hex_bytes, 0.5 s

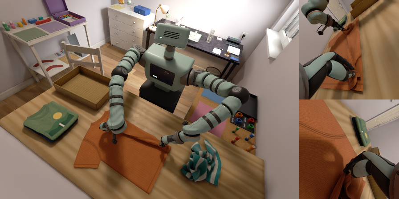R -148 769 409, 16 95 27, -96 9 26, 0, tips 13 51 97, 18 38 102, 4 41 103. L 181 755 336, 5 100 7, 100 -5 6, 0, tips 13 -34 104, 18 -46 105, 2 -44 105. Base. Camera 794, 9 75 66, 99 -12 0

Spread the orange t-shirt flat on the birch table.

7CF80F80F80C7B3802FFF80080080080080080080080080088E8868137BC87A802FFF800800800800800800800800800800800800
